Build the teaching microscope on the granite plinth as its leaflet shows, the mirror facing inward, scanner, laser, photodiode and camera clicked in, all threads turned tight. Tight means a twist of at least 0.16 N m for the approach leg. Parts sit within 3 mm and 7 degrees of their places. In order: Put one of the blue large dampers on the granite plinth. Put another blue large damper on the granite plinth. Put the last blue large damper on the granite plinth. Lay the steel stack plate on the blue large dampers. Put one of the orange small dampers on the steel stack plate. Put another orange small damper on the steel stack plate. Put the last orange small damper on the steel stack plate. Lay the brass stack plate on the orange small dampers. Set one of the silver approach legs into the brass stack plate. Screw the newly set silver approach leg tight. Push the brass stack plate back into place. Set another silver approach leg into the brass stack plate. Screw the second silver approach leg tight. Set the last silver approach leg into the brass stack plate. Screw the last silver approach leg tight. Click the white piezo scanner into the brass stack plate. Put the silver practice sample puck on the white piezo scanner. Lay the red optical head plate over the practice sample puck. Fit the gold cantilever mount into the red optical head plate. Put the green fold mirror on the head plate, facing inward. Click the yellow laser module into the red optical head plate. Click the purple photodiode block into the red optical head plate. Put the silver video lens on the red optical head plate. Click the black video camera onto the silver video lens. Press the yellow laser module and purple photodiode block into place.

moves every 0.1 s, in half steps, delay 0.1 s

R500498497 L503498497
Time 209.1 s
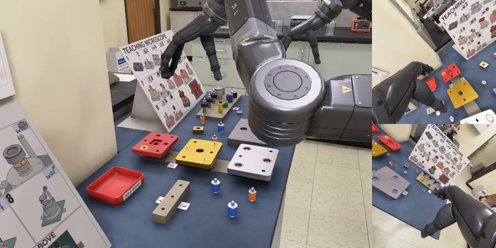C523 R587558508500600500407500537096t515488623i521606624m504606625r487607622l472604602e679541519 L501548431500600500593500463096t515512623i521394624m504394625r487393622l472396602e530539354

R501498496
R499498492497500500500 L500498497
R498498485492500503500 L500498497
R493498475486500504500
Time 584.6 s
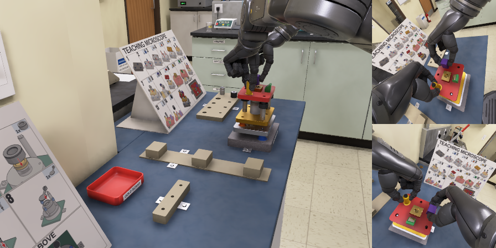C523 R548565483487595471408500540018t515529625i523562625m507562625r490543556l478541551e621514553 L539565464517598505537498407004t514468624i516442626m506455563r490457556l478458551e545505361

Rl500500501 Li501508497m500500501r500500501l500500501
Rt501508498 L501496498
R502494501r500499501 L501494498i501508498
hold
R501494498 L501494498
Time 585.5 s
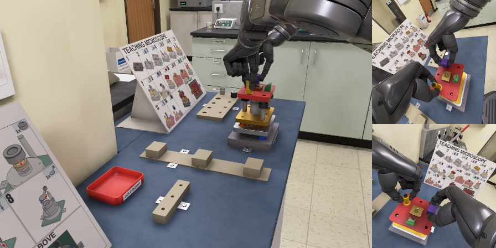C523 R548564483487595471408500540018t516529625i524562625m507562625r490542557l478541552e621514553 L539564464517598505537498407004t514468624i516442626m506455564r490457557l478458552e545504361

R503506500 L501484498
R503506500 L501484498
hold
Lt500493498m500500501l501500500
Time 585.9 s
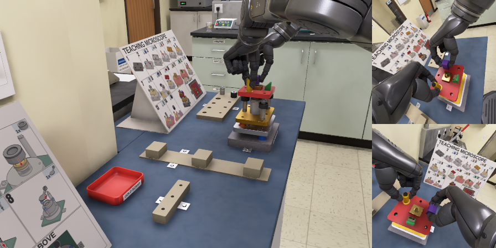C523 R548565484487595471409500540018t516529624i524562625m507562625r490542557l478541552e621514553 L539563464517598505537498407004t514468624i516441626m506455564r490457557l478458552e545504361

hold
R501500496
L498498499
L497500500
L500502500
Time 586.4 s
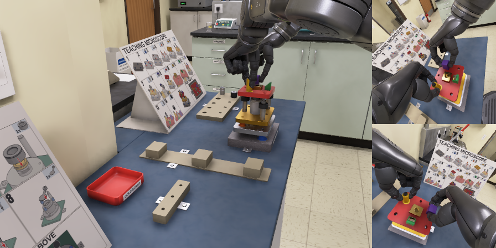C523 R548565483487595471409500540018t516529624i524562625m507562625r490542557l478541552e621515553 L539563464517598505538498407004t514468624i516441626m506455564r490457557l478458552e545504361

L500502500
L501504498
L501506498
hold
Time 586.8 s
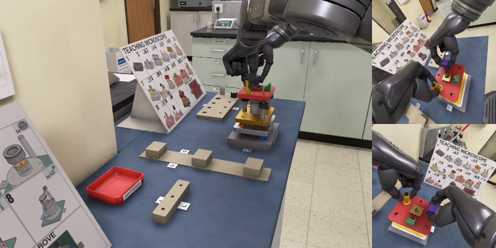C523 R548566483487595471408500540018t516529624i524562625m507562625r490542557l478541552e621515553 L539564464517598505538498407004t514468624i516442626m506455564r490457557l478458552e545505361

L501500498
hold
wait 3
L503498500
Le503490505
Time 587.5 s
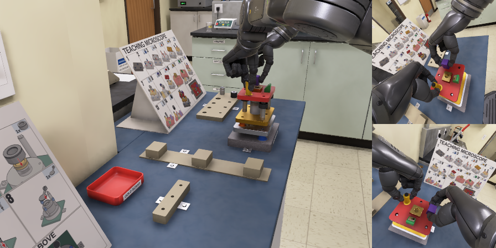C523 R548566483487595471408500540018t516529624i524562625m507562625r490542557l478541552e621515553 L539565464517598505538498407004t514468624i516442626m506455564r490457557l478458552e545505361

hold
L503498500
hold
hold
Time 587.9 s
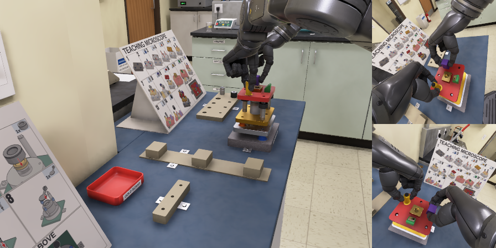C523 R548566483487595471408500540018t516529624i524562625m507562625r490542557l478541552e621515553 L539565464517598505538498407004t514468624i516442626m506455564r490457557l478458552e545504362

R503500500t501512497m499495499l501500501 Lt500490497i502511496r500500501l500501501
R503502500t502522492i499491497m499490496r500500501 L503500500t501480493i504521491m500500501r500501501
Rt504532486i498485495m499485493 L503502500t503469487i506531484
Rt504533485i497484494m499484492r499500499l500500499 L503504500t504467485i506532482m500500499r500500499l501499499
L501506498
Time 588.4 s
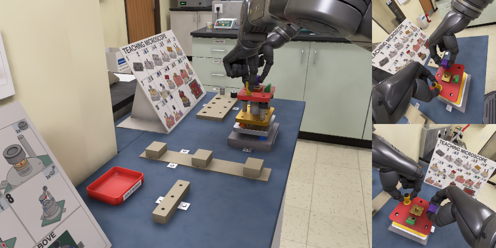C523 R548566483487595471408500540016t516531624i524562625m506562625r490542558l479541553e621515553 L539565464517598505538498407003t513467624i518443626m506456565r490458558l478459553e545504362

Rr500501498 L501508498r500499498l500499499
R500504500r500501499 L501512498t508468486m500500499l500500499
R500510500 L501516498
R500516500 L500520500
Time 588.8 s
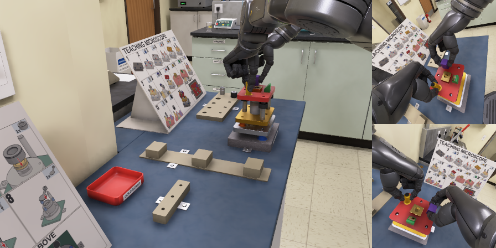C523 R548566483487595471408499540016t516531624i523562625m506562625r490543556l478541551e621515553 L539566464517598506538499407002t511466623i517444625m506455564r490457556l478458551e545504362

R500520500 L498522499
R500524500 L498524499
R500526500 L498526499
Rt503531487i498483494
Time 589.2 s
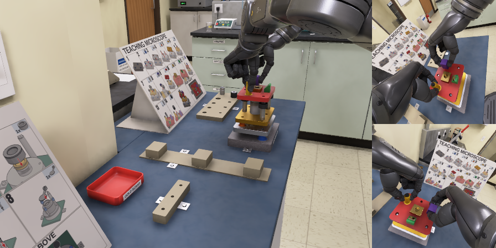C523 R548566483485594471408498540016t516532623i523562625m506562625r490543556l478541551e621516553 L539566465516598506538500407002t511467623i517444625m507455563r490457556l478458551e545505362

hold
R500520500 L498520499
R500514500 L498514499
R500508500 L498510499
R500504500 L498508499
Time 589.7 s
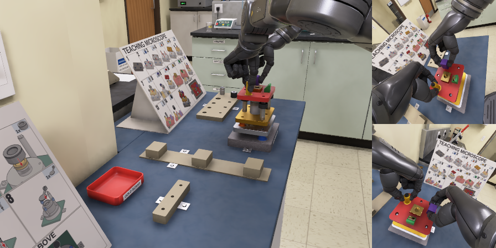C523 R548566483486594470408499540016t516531623i524562625m506562625r490543556l478541551e621516553 L539566465517598506538499407002t511467623i517444625m507455563r490457556l478458551e545505362

R500504500
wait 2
R500504500t502525491i497487496m500487495r500500499 L500506497t507474490i504525488m500499499
R500502500t501520493i498489496m500490496 L500502497t506480493i503520491
Rt501516495i498491497m500491497 Lt505483495i502517493
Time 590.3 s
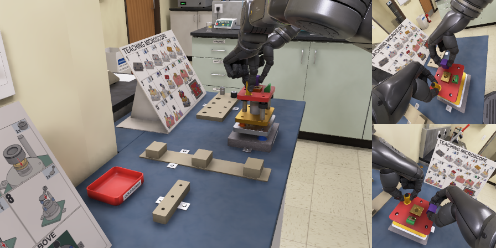C523 R548566483487595471408500540016t516531624i524562625m506562625r490543556l478541551e621515553 L539566465517598506537499407002t511467624i517444625m507455563r490457556l478458551e545505362

Rt500514496i499493498m499493498 Lt505486496i501515494
R501498498t500512497i499494498m500494498e503490500 L501500498t504488497i501513495
R501496498t500511497i500495498 L500496497t505489497i502511496
R501494498t500510498i500495499m500495498 L500494497t505490498i502510497
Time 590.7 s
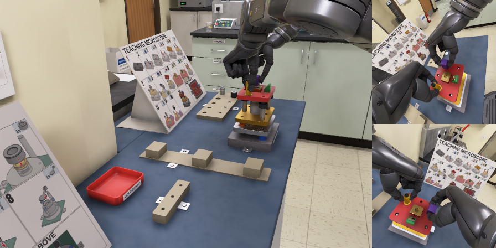C523 R548566483487595471408500540017t516530624i524562625m506562625r490543556l478541551e621515553 L539565465517598505537498407004t511468624i516444625m507454562r490457556l478458551e545505362

R503492500t500509498i499496499 L500492497t504490498i501509497
R503492500i499496499 L501492498t503491498
Rm500496499 Li501509497
Rt501509498i500497499
